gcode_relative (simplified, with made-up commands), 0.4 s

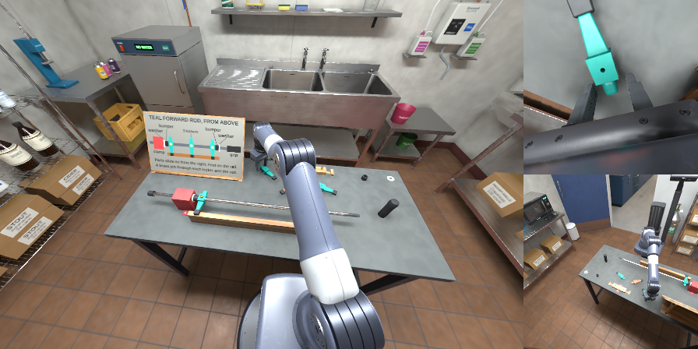R 657 253 869, 0 0 -100, -75 66 0, 44. Base. Head 8 48. Camera 20 165 1525, 66 9 -74, 14 -99 0

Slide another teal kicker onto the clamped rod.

G91 G1 X0.1 Y-0.2 Z-2.8 A0.0 B0.0 C0.3 S43.8
